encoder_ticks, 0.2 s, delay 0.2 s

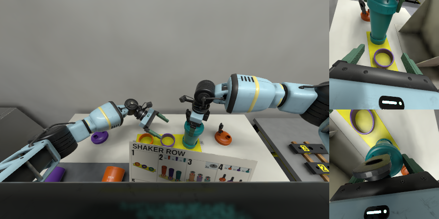R joints 100 35 -102 105 -91 79 5, 429 -147 167, 0 0 -100, 90 -43 0, 95. L joints 68 25 -75 70 -54 66 -87, 454 8 115, -31 -82 -48, -94 35 -1, 104. Torso joints 512. Base. Camera 99 1 616, 71 0 -71, 0 -100 0
3190,2451,892,3243,1007,2949,2107,95,2816,2333,1193,2845,1434,2796,1055,104,512,0,0,2048

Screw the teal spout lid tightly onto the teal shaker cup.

3176,2454,891,3240,997,2944,2605,78,2820,2333,1194,2845,1434,2796,1057,104,511,0,0,2048
